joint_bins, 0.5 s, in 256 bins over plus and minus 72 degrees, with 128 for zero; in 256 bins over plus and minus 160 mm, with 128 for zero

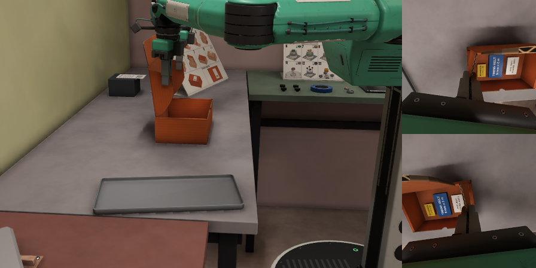R joints 83 37 -79 99 82 -95 64, 611 -164 191, 7 1 -100, -6 -100 -2, 2. L joints 89 25 -87 88 88 -89 45, 639 68 191, 5 -4 -100, -32 -95 2, 2. Torso joints 649. Base. Camera 556 1344 465, -1 -95 -32, -100 1 1

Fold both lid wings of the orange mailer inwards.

128 121 127 124 126 122 163 0 130 123 125 126 126 125 164 0 129 128 128 128
